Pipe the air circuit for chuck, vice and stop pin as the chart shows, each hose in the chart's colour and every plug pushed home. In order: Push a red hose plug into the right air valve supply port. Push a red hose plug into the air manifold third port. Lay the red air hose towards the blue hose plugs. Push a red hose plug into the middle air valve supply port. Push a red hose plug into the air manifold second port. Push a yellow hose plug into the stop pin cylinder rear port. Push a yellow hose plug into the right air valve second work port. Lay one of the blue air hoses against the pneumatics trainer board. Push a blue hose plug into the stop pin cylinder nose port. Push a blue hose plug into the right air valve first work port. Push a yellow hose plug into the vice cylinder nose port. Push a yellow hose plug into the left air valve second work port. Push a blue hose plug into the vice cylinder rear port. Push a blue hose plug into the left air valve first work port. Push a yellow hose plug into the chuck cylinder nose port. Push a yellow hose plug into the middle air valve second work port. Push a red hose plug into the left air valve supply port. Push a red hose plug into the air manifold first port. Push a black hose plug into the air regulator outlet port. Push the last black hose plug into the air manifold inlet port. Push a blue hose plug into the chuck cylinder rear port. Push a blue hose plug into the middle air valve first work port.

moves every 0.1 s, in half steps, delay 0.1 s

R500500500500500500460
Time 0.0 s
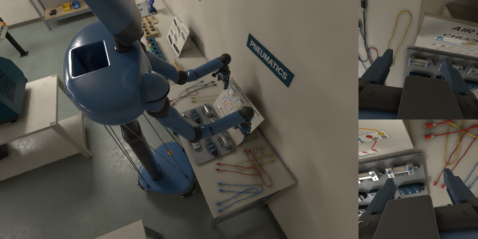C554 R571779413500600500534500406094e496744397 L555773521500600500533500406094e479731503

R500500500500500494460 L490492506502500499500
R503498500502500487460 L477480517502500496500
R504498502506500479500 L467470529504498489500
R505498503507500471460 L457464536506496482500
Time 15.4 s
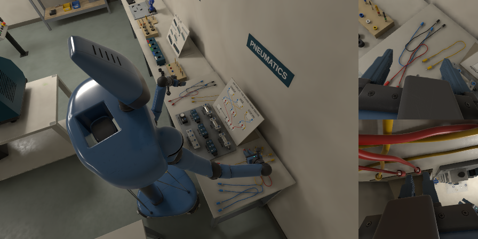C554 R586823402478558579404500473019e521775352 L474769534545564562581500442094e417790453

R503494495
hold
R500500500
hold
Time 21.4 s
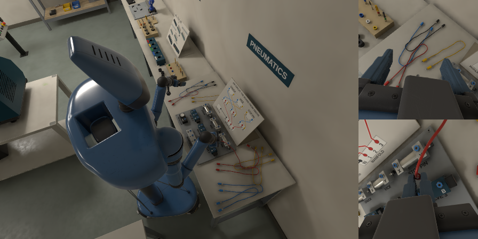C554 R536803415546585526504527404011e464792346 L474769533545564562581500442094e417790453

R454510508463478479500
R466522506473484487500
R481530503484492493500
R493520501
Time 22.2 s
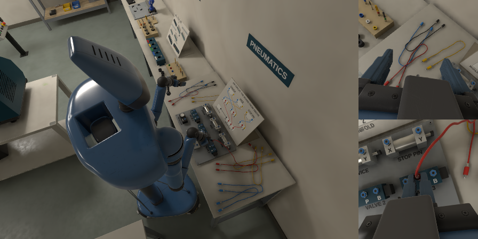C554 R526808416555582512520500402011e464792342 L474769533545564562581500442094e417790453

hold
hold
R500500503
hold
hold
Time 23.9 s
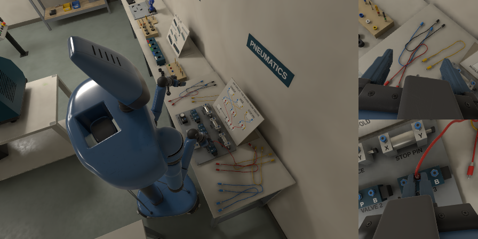C554 R527814417555582512520501402011e464791341 L474769533545564562581500442094e417790453

R499518498
R499522498
R500526497498498501500
R500528497
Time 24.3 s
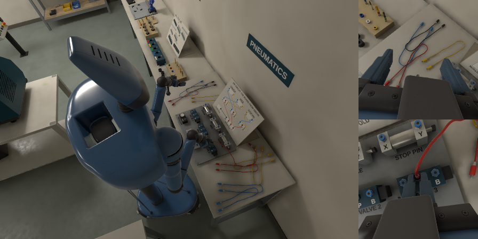C554 R527816417557581513521501402011e463791339 L474768533545564562581500442094e417790453

R502522499
hold
hold
R502510499497500505515
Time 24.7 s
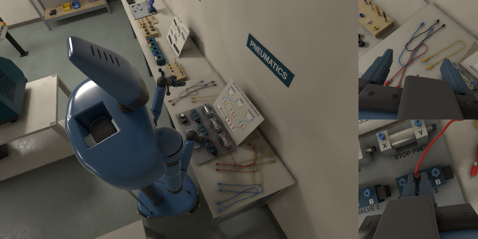C554 R527816417558581513521501402011e463791339 L474768533545564562581500442094e417790453

R502502499
R502500499
hold
hold
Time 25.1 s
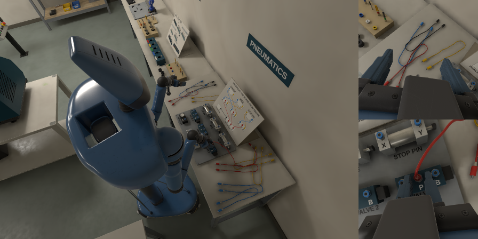C554 R527816417556582512521500402026e463791339 L474769533545564562581500442094e417791453

hold
hold
R500500500
hold
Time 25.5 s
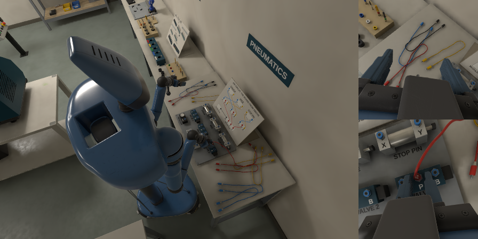C554 R527816416556582512521500402026e463791340 L474768533545564562581500442094e417790453

hold
hold
R492474499501502502500
R485444497504502502500
R482416497507504502500
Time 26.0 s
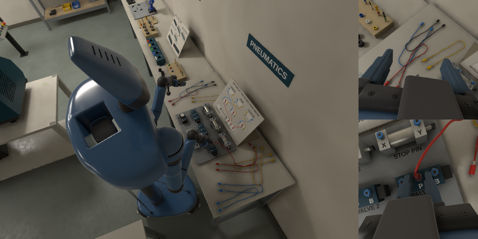C554 R526812416556582512520501402026e464791340 L474769533545564562581500442094e417790453

R486400496510508505500
R508398501518512511500
R534410505524518516500
R559440510528522518500
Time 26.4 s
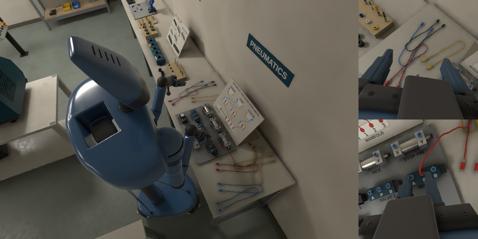C554 R525791416551584518513513402026e469792352 L474768533545564562581500442094e417790453

R577472513530524519500
R589496511531526521500
R594508511531526524500
R597514509531528526500
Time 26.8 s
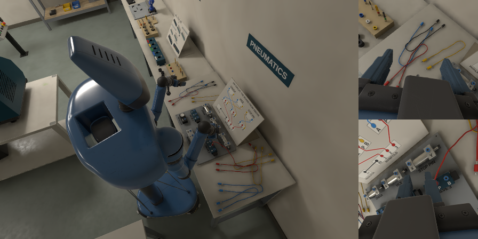C554 R543786419542586529490536407026e480791362 L474769533545564562581500442094e417790453

R600518506532530528500
R600522503532530531500
R596522502530530532500
R590520497529530533500
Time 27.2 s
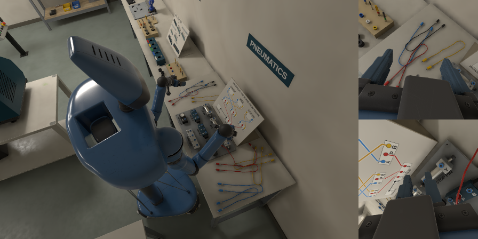C554 R565790420529587541460550423026e495787365 L474769533545564562581500442094e417790453

R586522492527528535500
R579526488524528537500
R574528484523530539500
R565532481521528540500
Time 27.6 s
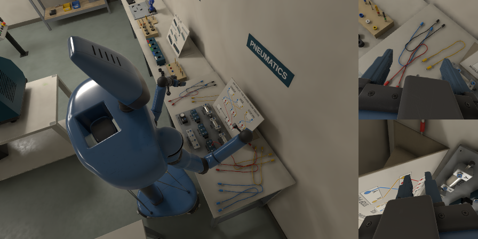C554 R584795419515584553431547445026e509781364 L474769533545564562581500442094e417790453

R558536479520528541500
R550540475517526541500
R543542474514524538500
R533546474513522536500
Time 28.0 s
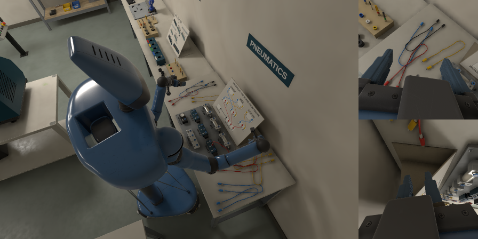C554 R597803414500578563410527466026e521774361 L474769533545564562581500442094e417790453

R527550477509520535500
R520552483506516529500
R513554491505512525500
R504546499503508516500
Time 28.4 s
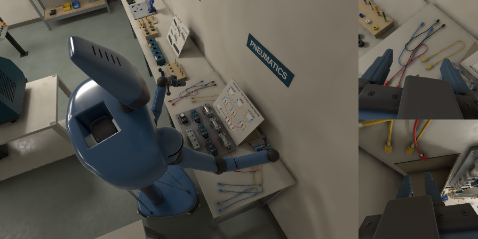C554 R602815409490572569402505480026e530767359 L474769533545564562581500442094e417790453

R500532506
R500518506500502500500
R500504503500500500500
hold
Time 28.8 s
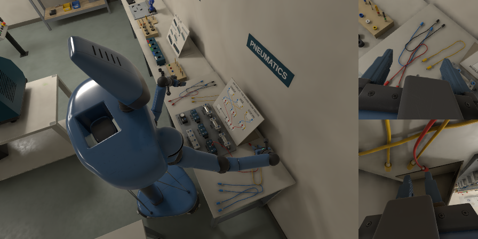C554 R603821410488571570401500483026e532766359 L474769533545564562581500442094e417790453

hold
R498476501501494502500
R497448503504484502500
R494426505507472502500
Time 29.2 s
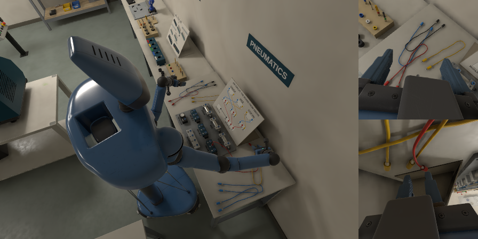C554 R603817410485570570402500479026e533764359 L474769533545564562581500442094e417790453

R489418509510462502500
R491434511508466503500
R494456508507476502500
R497478503504488502500
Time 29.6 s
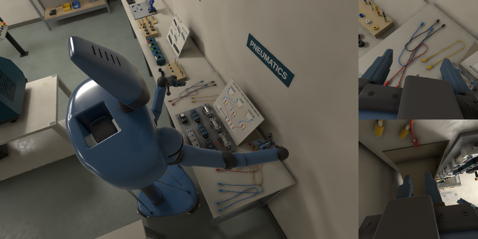C554 R601802412467565568410500457026e542753361 L474769533545564562581500442094e417790453

hold
hold
hold
R500502500 L500500500
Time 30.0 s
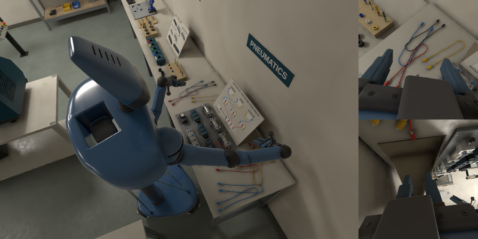C554 R601801412465564568411500454026e543752361 L474769533545564562581500442094e417790453

R498510501e500510500 L500510500e500510500
R500524500e500526500 L500524500e500526500
R500538500e500536500 L500538500e499538498
R500548500e503536500 L500548500e495542494
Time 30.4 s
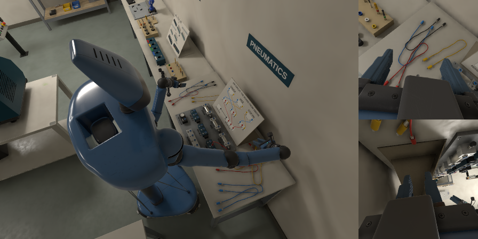C554 R600806412465564568411500454026e543756361 L474774533545564562581500442094e417795453

R500546500e503536500 L500546500e496542495
R500540500e500538500 L500540500e499540498
R500538500e500538500 L499538498e500540500
R500538500e500540500 L499538498e500540500
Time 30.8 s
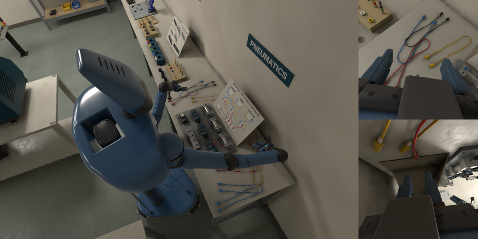C554 R600816412465564568411500454026e543765361 L474784533545564562581500442094e416804452

R500532500e500542500 L500532500e504540505
R500520500e497538500 L500520500e508532512
hold
hold
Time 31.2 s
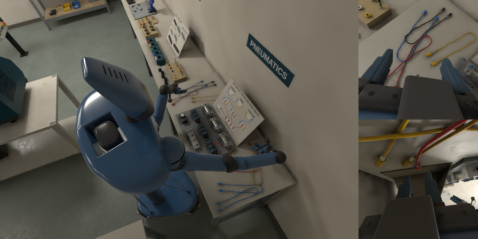C554 R601821413465564568411500454026e543772361 L474789533545564562581500442094e417811454

hold
hold
hold
R492516515500500500496
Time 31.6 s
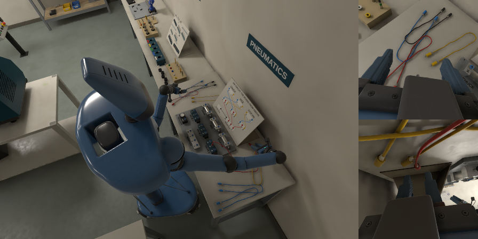C554 R601821412465564568411500454026e543772361 L474789533545564562581500442094e417811453

R484528530
R482530531500498500500
R487522525
R493518514
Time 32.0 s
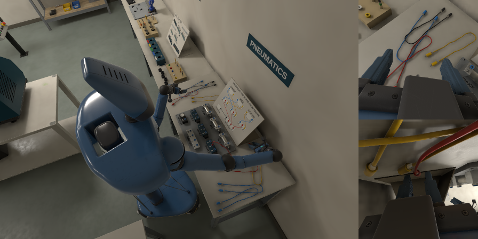C554 R597827419464564568412500453022e541774364 L474789533545564562581500442094e417811453

R495514507
hold
hold
R500502500
hold
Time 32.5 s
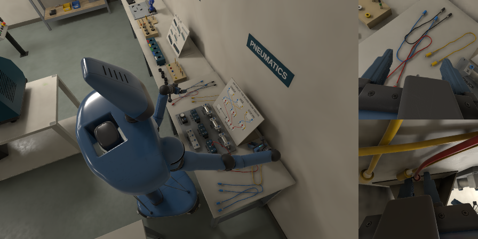C554 R597828419464564568412500453022e541774365 L474789533545564562581500442094e417811453

hold
R500502500500500500478
hold
hold
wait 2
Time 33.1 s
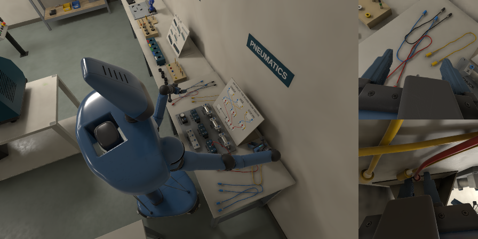C554 R597828419464564568412500453014e541773365 L474789533545564562581500442094e417811453

hold
hold
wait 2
R500496497
R501488492
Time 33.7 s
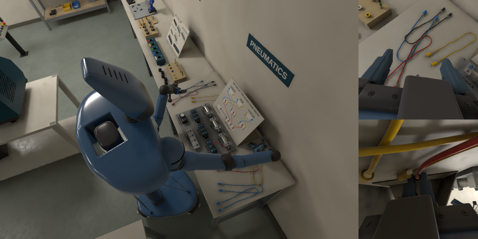C554 R597828419464564568412500453011e541774365 L474789533545564562581500442094e417811453

R499476480
R495470470
R486472465
R479478466
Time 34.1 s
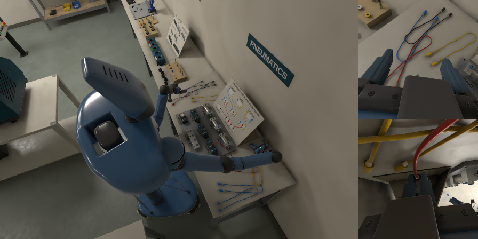C554 R596823413465565568412500453011e538779361 L474789533545564562581500442094e417811453

R485486479
hold
hold
hold
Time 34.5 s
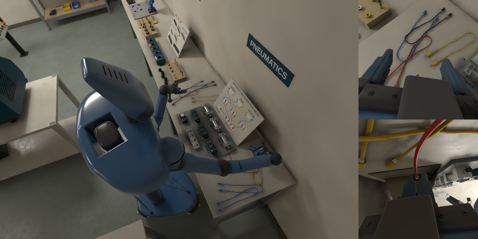C554 R594821410464564568412500453011e536782360 L474789533545564562581500442094e417811453

R500496500 L500496500
R499482498e497486500 L500484500e500484500
R499466498e497468500 L500466500e499466498
R500454500e500458500 L497454500e501456502
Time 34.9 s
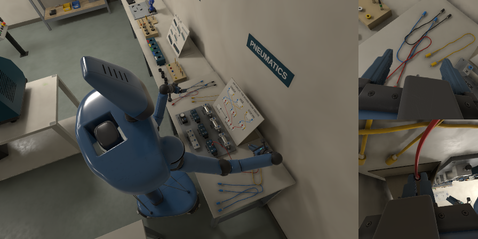C554 R594817410464564568412500453011e535778360 L475785533545564562581500442094e417807454

R498450501e500460500 L497450500e505458506
R498454501e500462500 L500454500e504460505
R500460500e500462500 L500460500e500460500
R500460500e500460500 L500460500e500460500
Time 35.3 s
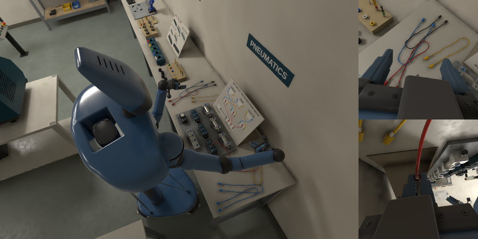C554 R594807411464564568412500453011e535769360 L474774533545564562581500442094e418798455

R500462500e500460500 L500462500e499460498
R500472500e500460500 L499472498e494462490
R500486500e500476500 L499488498e494478490
hold
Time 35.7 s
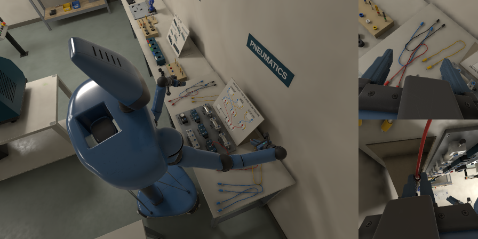C554 R594800411464564568412500453011e536761360 L474768533545564562581500442094e417790453

hold
hold
hold
R486496499500498497500
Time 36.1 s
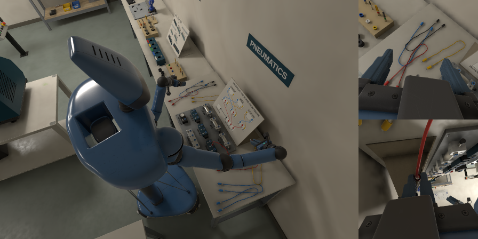C554 R594801411464564568412500453011e535762360 L474769533545564562581500442094e417791453

R472494501503496492500
R459490504508492485500
R450482506513488478500
R444474506515482469500
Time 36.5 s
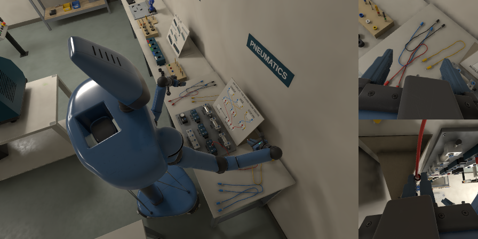C554 R585798411468565569415513448011e526771359 L474769533545564562581500442094e417791453

R444468506518478463500
R446464507519476460500
R449464505518476456500
R451464505516474454500
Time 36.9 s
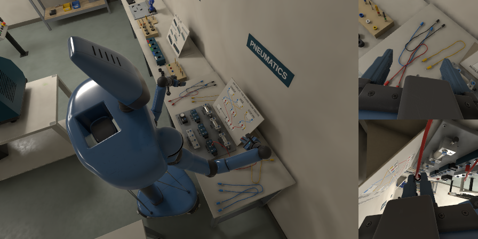C554 R573791412476564573435545439011e513780358 L474769533545564562581500442094e417791453

R453466506516474454500
R454468505516474454500
R454470505516474454500
R454472505513474454500
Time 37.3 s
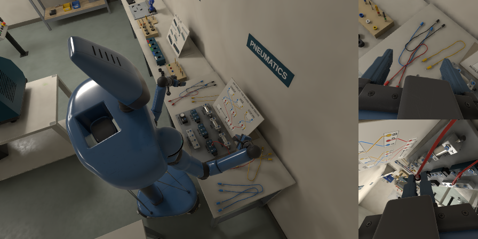C554 R563784413484562577469571437011e503785356 L474769533545564562581500442094e417791453

R451474505512476453500
R451478505509476452500
R449482505506474452500
R447486506506472452500
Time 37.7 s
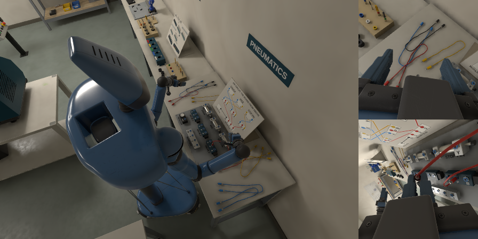C554 R552779414492560579509580440011e492789355 L474769533545564562581500442094e417791453

R444490506505472454500
R441494505502472453500
R441498505499472453500
R440504507498470454500
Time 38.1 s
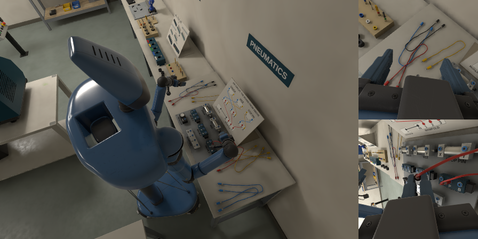C554 R539778415497561579550570448011e480791354 L474769533545564562581500442094e417791453

R437510507496468456500
R434516506495466457500
R434522506493466458500
R434532506490466458500
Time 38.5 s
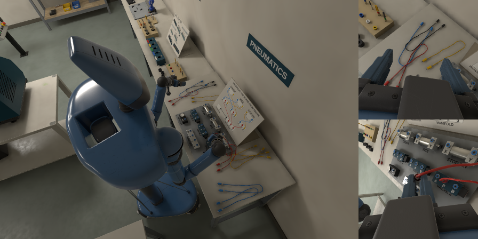C554 R525781417499564577581546463011e466792350 L474769533545564562581500442094e417791453

R434540506489464459500
R433548505489460462500
R434558506488460465500
R434574506487460466500
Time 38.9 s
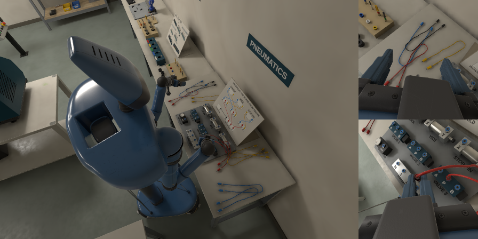C554 R510792418497571570598516488011e452790341 L474769533545564562581500442094e417791453

R440582504487462472500
R460570503492472481500
R482550500497486490500
R494526500
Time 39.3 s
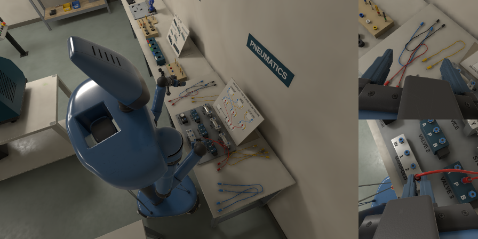C554 R501807419495576564600500508011e446787332 L474768533545564562581500442094e417791453

hold
R500500500
hold
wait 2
R498514501
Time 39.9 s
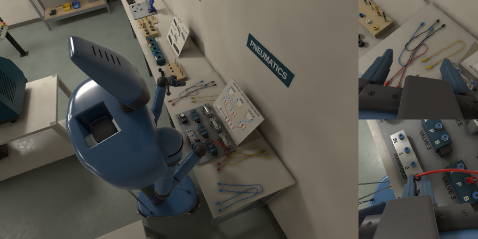C554 R500809419495576564600500508011e445787331 L474768533545564562581500442094e417791453

R498526501
R498526501
R500520500
R500518500
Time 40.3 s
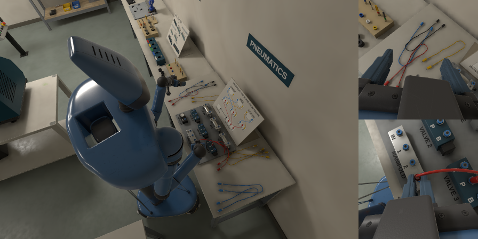C554 R500814419495576564600500508011e444787330 L474769533545564562581500442094e417791453

R500516500
R500516500
R500520500
R500524500
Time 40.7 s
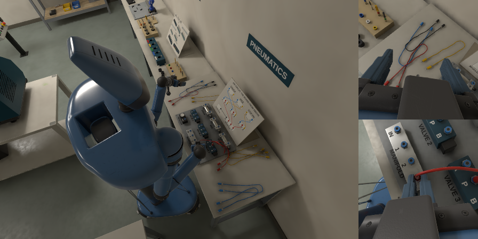C554 R500816419495576565600500508011e443786330 L474768533545564562581500442094e417790453

R500526500
hold
R499518498
hold
hold
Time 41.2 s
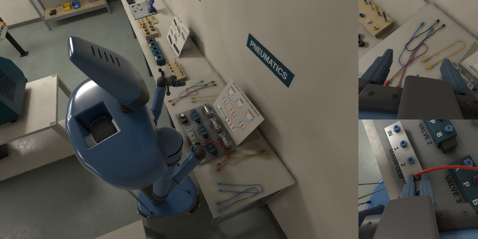C554 R500818419495575566600499508011e443786330 L474768533545564562581500442094e417791453

R499508498494500502515
R499500498
hold
R499498498
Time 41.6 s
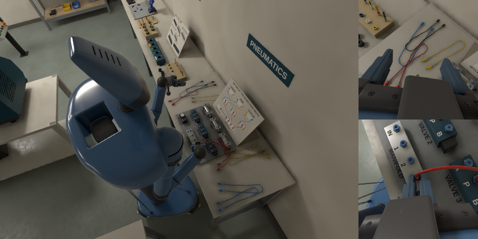C554 R500818419494576565600501508011e444786330 L474769534545564562581500442094e417791453

hold
hold
hold
hold
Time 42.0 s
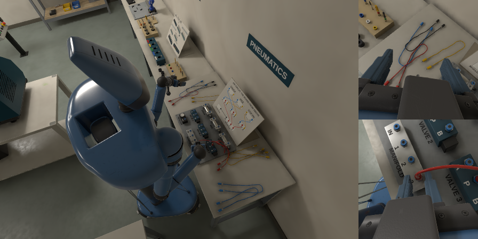C554 R500817419494576564600501508026e444786330 L474768533545564562581500442094e417791453

R502484490
R503466479
R501452470
R501444465
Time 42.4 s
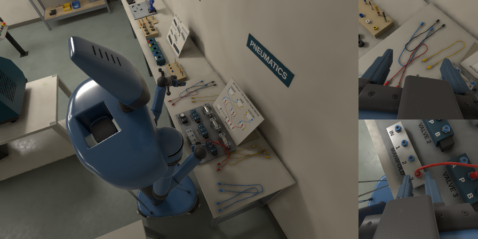C554 R501811415494576564600501508026e442786331 L474768533545564562581500442094e417791453

R501452470
R500468482
R501486492
hold
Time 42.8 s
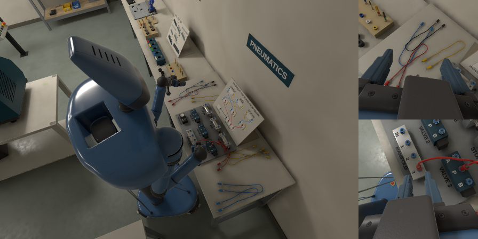C554 R501803410494577564600500508026e440786334 L474768533545564562581500442094e417791453

hold
hold
R500496500 L500496500
R500486500e500486500 L500486500e500486500
R500470500e499468498 L500472500e499470498
